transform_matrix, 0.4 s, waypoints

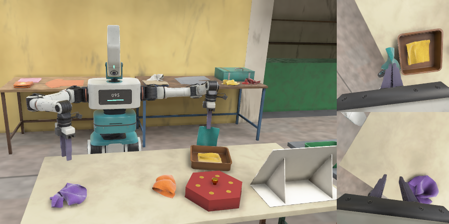R 530 -273 913, 0 -1 -100, 87 49 0, 45. L 349 552 964, 0 0 -100, 96 -28 0, 3. Base. Camera 2008 -117 1606, -93 23 -30, 23 97 4
right matrix: -0.486 0.874 0.002 0.530 0.874 0.486 -0.008 -0.273 -0.008 -0.002 -1.000 0.913; gripper: 0.045
left matrix: 0.283 0.959 -0.003 0.349 0.959 -0.283 -0.004 0.552 -0.004 -0.002 -1.000 0.964; gripper: 0.003
base: 0.000 0.000 0.000

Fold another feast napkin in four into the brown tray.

left matrix: 0.266 0.964 0.002 0.375 0.964 -0.266 0.001 0.549 0.002 0.001 -1.000 0.942; gripper: 0.000
